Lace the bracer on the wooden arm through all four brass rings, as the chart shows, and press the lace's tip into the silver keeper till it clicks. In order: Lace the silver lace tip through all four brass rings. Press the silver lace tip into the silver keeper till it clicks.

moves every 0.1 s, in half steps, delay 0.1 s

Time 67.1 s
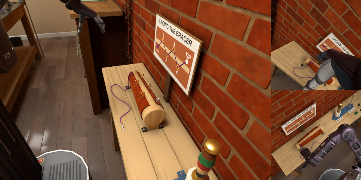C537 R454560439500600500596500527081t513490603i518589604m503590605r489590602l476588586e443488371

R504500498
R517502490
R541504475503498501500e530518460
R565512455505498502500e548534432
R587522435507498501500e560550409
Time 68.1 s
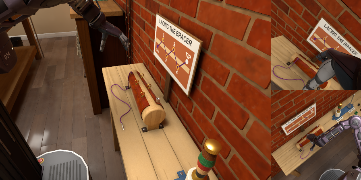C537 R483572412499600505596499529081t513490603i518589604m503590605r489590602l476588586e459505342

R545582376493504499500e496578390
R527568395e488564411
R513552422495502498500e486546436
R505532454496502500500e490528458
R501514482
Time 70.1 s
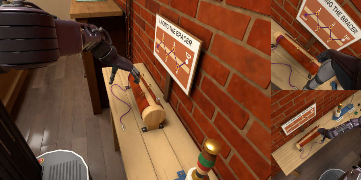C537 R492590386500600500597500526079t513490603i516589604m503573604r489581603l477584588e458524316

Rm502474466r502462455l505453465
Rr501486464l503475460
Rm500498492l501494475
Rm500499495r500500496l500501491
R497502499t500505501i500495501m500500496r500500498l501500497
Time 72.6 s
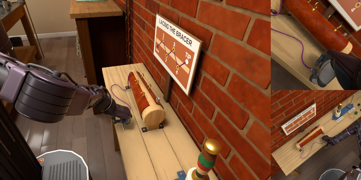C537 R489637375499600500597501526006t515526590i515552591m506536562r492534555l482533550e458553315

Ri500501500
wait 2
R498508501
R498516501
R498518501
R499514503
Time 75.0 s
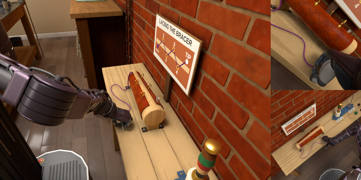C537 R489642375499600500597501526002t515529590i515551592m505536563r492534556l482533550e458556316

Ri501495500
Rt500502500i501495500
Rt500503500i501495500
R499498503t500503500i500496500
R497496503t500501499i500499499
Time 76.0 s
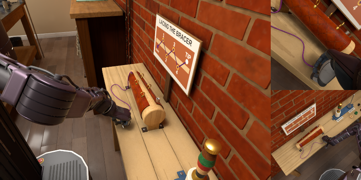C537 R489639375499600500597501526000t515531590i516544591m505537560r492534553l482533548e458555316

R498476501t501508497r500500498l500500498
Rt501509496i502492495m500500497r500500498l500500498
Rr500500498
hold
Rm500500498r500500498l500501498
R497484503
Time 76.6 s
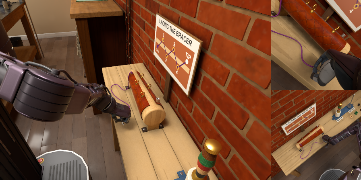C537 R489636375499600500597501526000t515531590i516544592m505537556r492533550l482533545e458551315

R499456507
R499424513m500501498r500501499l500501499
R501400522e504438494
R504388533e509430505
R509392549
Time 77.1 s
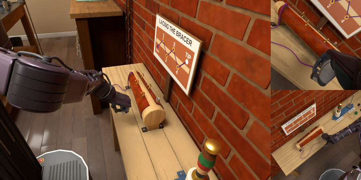C537 R489621378500600500597500526000t515531590i516544592m505538553r492534548l482534543e458544313

R516406570r499501499l500501499
R525428590e527454575
R532452604e530466596
R536472613
R535486616
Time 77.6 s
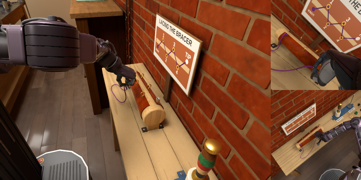C537 R495603397499600500597501526000t515531590i516544592m505538553r491535547l482535543e463532326

R535494616
R533502617e508516615
R534510619e499524615
R532522610e492534613
R529534599e486544605
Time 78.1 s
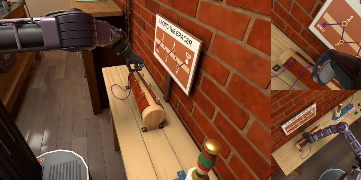C537 R504603424499600500597501526000t515531590i516544592m505538553r491535547l482535543e466534353

R523542571
R514546540
R507538516
hold
hold
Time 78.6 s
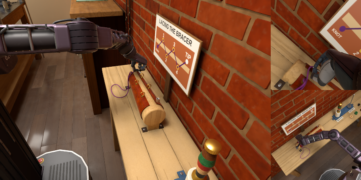C537 R508612437499600500597501526000t515531590i516544592m505538553r491535547l482535543e463544371

R499500498
hold
hold
hold
R497500499
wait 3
R500498491
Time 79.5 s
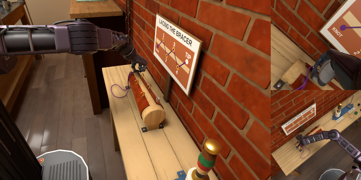C537 R508612437500600500597500526000t515531590i516544592m505538553r491535547l482535543e463544371

R503498481
R505498476
R504498479
R504498480505500502500
R503500483510500502500
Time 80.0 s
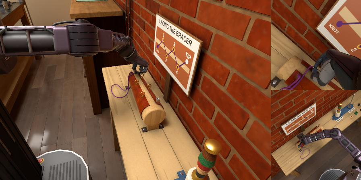C537 R510612432500600500597500526000t515531590i516544592m505538553r491535547l482535543e464544367

R503500483512500503500
R501502488512498503500
hold
hold
hold
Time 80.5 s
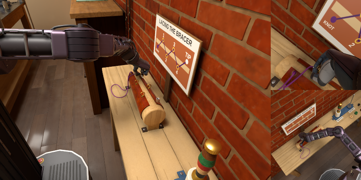C537 R511613430497600509596500527000t515531590i516544592m505538553r491535547l482535543e466545361

hold
hold
hold
R497500503
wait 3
R496498502t501506497i502493496r500501500
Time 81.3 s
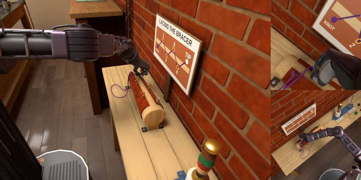C537 R511613430497600508596500527000t515531590i516544592m505538553r491535547l482535543e466545361

Rt500502499i500498499
R496496502t500499500i499501500r500499500
R498496501501502502500t500497500i497503500r500499500
R498490501500502504500t500494501i499505500
R497486499501500508500t499490500i498513499m500499504r500500503l500499503
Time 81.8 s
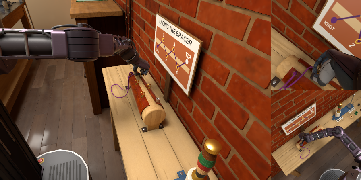C537 R510612430497600509596501527000t515530590i516545592m505538553r491535547l482535543e466545361

R500486496501500513500t499493500i498510500m500500505r500499503e500490496
R501490488502500514500m500500505r500499506l501498505e502490495
R503494483501502517500i500502500m500500505l500499502
R504500480502500519500m500500504l501498503
R505506482502500519500m500499504r500500502
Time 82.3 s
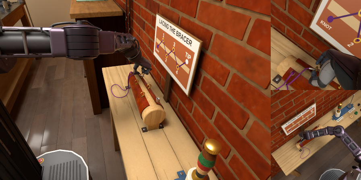C537 R511610428487599510596510526012t514522591i514557592m505537558r492534553l482533547e466543360

R503512488502500519500r500500502l501499502
R502516495501502517500
R500514500501502517500
Rl500501501
R496502502
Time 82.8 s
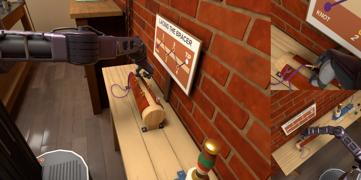C537 R511613425472595511594524525012t514522591i515557592m505536562r492534555l482532549e465547360

R496500502
hold
hold
R500500500t501504500i500496500
R502500499t501505500i500495500
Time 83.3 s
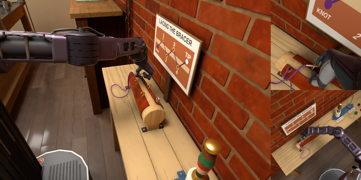C537 R511613426471595511593526525012t514522591i515557592m505536562r492534555l482533550e465547360

Ri500495500
Ri501495500
R498498501i501495500
Rt500501500i501495500
Rt500502500i501495500
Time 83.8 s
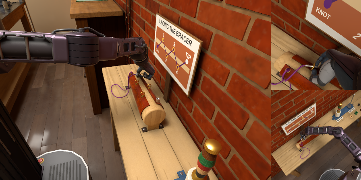C537 R512613425471595511593526525004t515527591i515550592m505536562r492534555l482533550e465548361

Rt500503500i500495500
Rt500504500i500495500
Rt500504500
R498498496t500501499i500498499
R499498492t500504497i501496496m500500499r500500499l500500499
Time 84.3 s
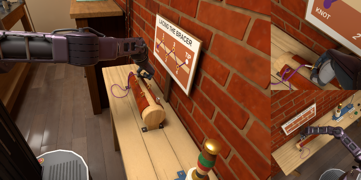C537 R512613425471595511593526525000t515529591i516544593m505536562r492534555l482533550e465548361

R500498485500508496500t501506496i502493495m500500497r500500497l500500498
R498498481497518488500t501507496l501500498
R497498473494530483500t501507497i501493497m500500497l501500498
R493498470493534479500t501507497i499494496m500500497r500500498l501500498
R488498473493538479500t501507497i499494497r500500498l500500498e502476486
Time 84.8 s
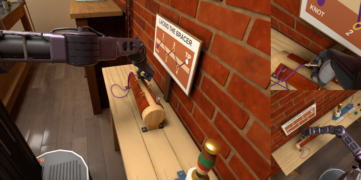C537 R512613421478597513597520515000t515532589i519541590m505536559r492534553l482533548e466545357

R483498481494538476500t501507497m500500497r500500498l500500498e502478504
R480498489494540476500i501494496r500500498l500500498
R478498495493536479500t502508497m500500497r500500498
R484500498496524486500r500501498l500501498
Rm500501498r500501498
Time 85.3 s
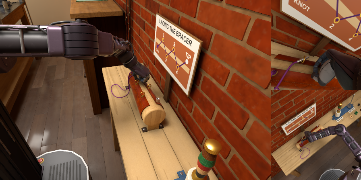C537 R510613417499599511599503484000t514533589i517541591m506536555r492533550l482533545e466541357

Rt501505498i501495497m500501498r500501498l500501498
Rt501500500i500499499
Rm500500501r500501500l500501500
Rt501500500m500500503r500501502l500500502
Ri500499499
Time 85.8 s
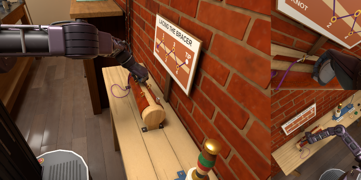C537 R509613416502599511598500479000t514533590i516542591m506537553r492535547l482534543e466541357

Ri500499499m500500503r500500502
R496496502500496500500t500500499i500500499l500500501
R495490504498488501500t500496500i500506500m500499503r500499502l501499502
R497484508498478501500t500491502i499513501m500500504r500498503l500499502
R500480511500472500500t500489501i498515501r500498503
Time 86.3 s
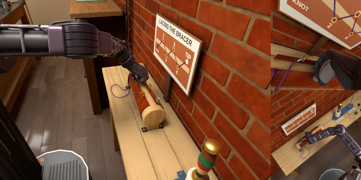C537 R509613417502599510598500482000t514532589i516543591m506537557r492535550l482534545e466541357

R504480514500466500500t500492501m500500504r500499503l500500501
R505482515500462500500i499505500r500501503l501499503
R506486519500458500500t500499500
R509490520500458500500i500499500r500500501
R510494522499458498500r500500501l500500501
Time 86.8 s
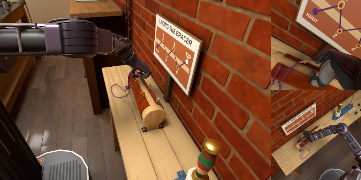C537 R510609420499600510599500511013t514521591i514558592m506536562r492534555l482533549e467539353

R510500522499458498500e501496506
R509506520500462500500
R508512518500466500500t500501500
R504518514500476500500
R502520510499484498500
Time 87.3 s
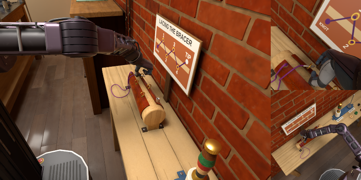C537 R513609424496600508591500542012t514521591i514557592m506536562r492534556l482533550e467539354

R500514504
R496508502500498500500
R498502501
hold
hold
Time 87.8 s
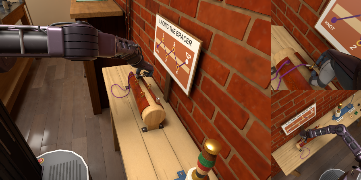C537 R513613425496600508587500548012t514522591i514557592m506536562r492534556l482533550e466542355

hold
Rt500505500i500495500
hold
Ri500495500
Ri500495500
Ri501495500
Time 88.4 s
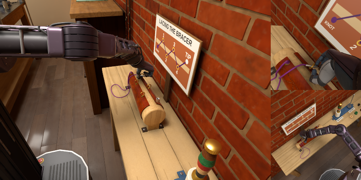C537 R513613425496600508588500548005t514526591i515552592m506536562r492534556l482533550e466542355

Rt500501500i501495500
Rt500502500i501495500
Rt500503500i500495500
Rt500504500i500495500
Rt500504499i500497499
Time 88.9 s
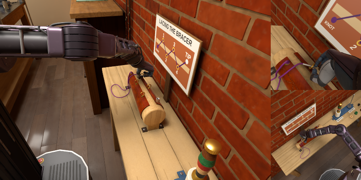C537 R513613425496600508588500548000t514529591i516545592m506536562r492534556l482533550e466542355

Rt500505499
Rt500504500
Rt500504500
Rt501500500
Rt501503498i501495498r500500499l500500499
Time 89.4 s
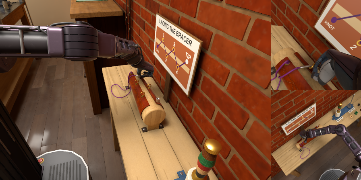C537 R513613425496600508588500548000t514534591i516543592m506536562r492534556l482533550e466542355

R496498502t501505497i501494497m500500498r500500498
R496488502497494499500t501502498i501498498m500500499
R495476504497486497500t500496499i499506499r499500500
R493470508496478495500t500491501i499511500m500500501l500500501
R487474510494472496500i498511501r500500501
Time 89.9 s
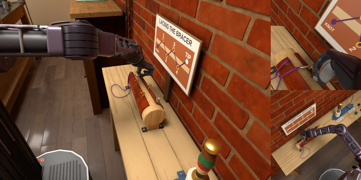C537 R513611425496600506586500552000t515533590i516543591m506536561r492534554l482533549e466540355

R483480512493466494500t500494501r500500501
R480486514493462494500
R478494514495462494500i500501500
R477500517495462494500
R478510514495462494500e501506508
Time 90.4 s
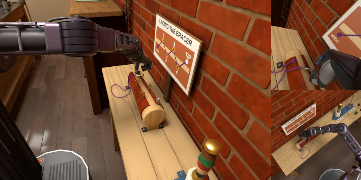C537 R510606428500600501568499573008t515525591i515554592m506536562r491534555l482533550e467538354

R480516514495466494500
R485522511495472494500
R486526508496476495500
R492524506497484497500
R495520502499490498500
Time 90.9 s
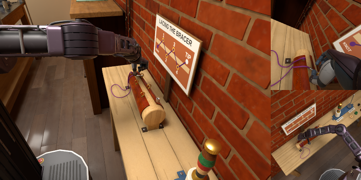C537 R506611430506600497547500588008t515524591i515554592m506536562r491534555l482533550e466541356

hold
R496504502500498500500
hold
R496500502
hold
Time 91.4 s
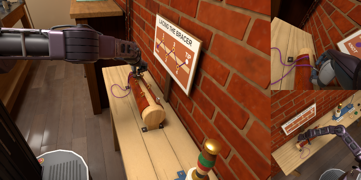C537 R506613431506600497542500591008t515524591i515554592m506536562r491534555l482533550e466544356

hold
Rt500505500i501495500
R497500499
Ri501495500
Ri500495500
Ri500495500
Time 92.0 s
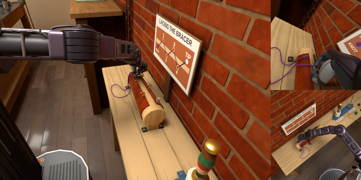C537 R506614430506600497543500590001t515529591i516549592m506536562r491534555l482533550e466544356

Rt500502500i500495500
Rt500503500i501495500
Rt500504499
Rt500501499i500498499
Rt501504497i501496496m500500499r500500499l500500499
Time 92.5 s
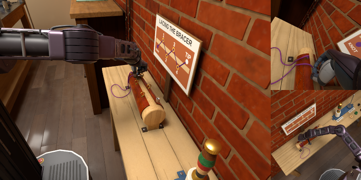C537 R506613430506600497543500590000t515531591i516544593m506536562r491534555l482533550e466544356

Rt501507495i502492494m500500497r500500497l501500498
R496498502t501509495
R495494502m500500497l501501498
R493490503500502500500m500500497r500500498l501500498
R494492507500512500500r500500498
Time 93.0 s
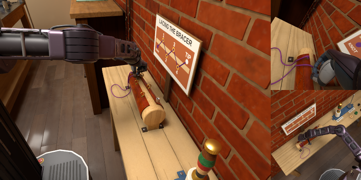C537 R506613430506600497543500590000t515531590i516544592m506537558r492534553l483533548e466544356

R498494510501526502500m500500497r500500498l500500498
R501496513503534501500
R503496512503538501500i502491494m500500498r500500498l500500498e498500516
R503496512503540501500e498506514
R504496509503540501500m500501498r500501498l500501498
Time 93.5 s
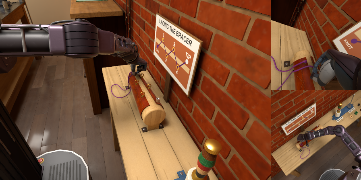C537 R506612433504600497562500578000t515531590i516544592m506537555r492533550l482533545e466541358

R504498509503540501500
R504498509501538502500
R504500509501538502500
R505500506501538502500r500501499l500501499
R505500506503540501500
